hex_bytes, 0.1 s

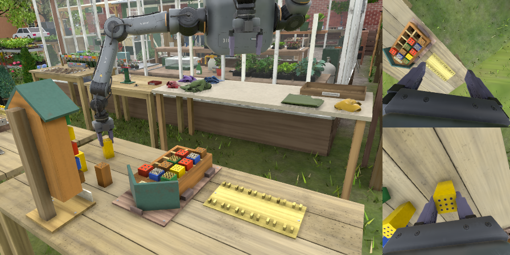R -466 571 1245, 1 100 0, 81 -1 58, 43. L 206 131 1077, 0 100 0, 100 0 5, 94. Base. Camera 657, -2 38 93, 100 5 0

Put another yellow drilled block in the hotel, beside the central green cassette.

7AF81F77180A7FC7E4A50800800800800800800000800800800
